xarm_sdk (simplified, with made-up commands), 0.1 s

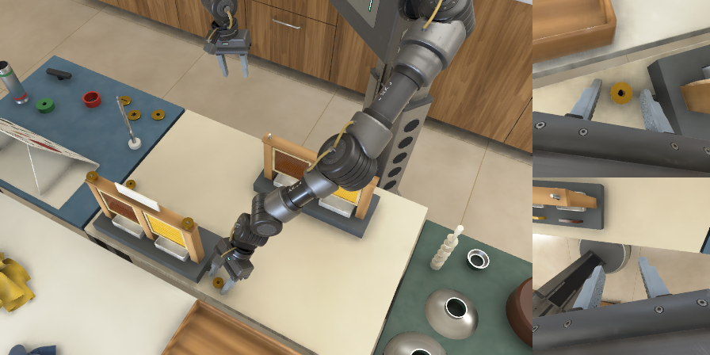R 451 -52 325, -8 14 -99, 81 -56 -15, 48. L 691 376 18, 54 9 -84, 16 -99 0, 54. Base. Camera 764 890 1210, -23 -53 -82, -91 40 -1
right.set_servo_cartesian([450.9, -51.7, 324.6, -171.4, -4.1, 54.8])
right.set_gripper_position(372)
left.set_servo_cartesian([690.5, 375.9, 18.2, 179.9, -33.4, 9.2])
left.set_gripper_position(417)
base.move(0.0, 0.0, 0.0)

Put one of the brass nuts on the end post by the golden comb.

right.set_servo_cartesian([451.0, -51.8, 324.5, -171.4, -4.1, 54.8])
left.set_servo_cartesian([690.7, 376.1, 18.8, 179.9, -33.4, 9.2])
left.set_gripper_position(108)
